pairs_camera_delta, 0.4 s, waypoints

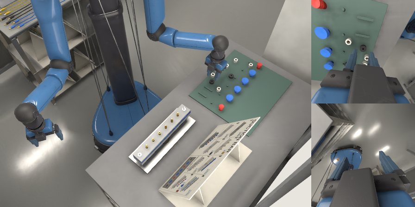R -457 154 1197, 4 54 84, -96 25 -11, 94. L 293 -143 1425, 3 54 84, -74 -55 39, 36. Base. Camera 1207, -4 -54 -84

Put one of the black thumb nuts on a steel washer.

R: position x=+0 y=+0 z=+0 | L: position x=+2 y=+25 z=+42 rotation rx=+0.2 ry=+0.3 rz=-0.2 | base forward=+0 left=+0 turn_left=+0.0
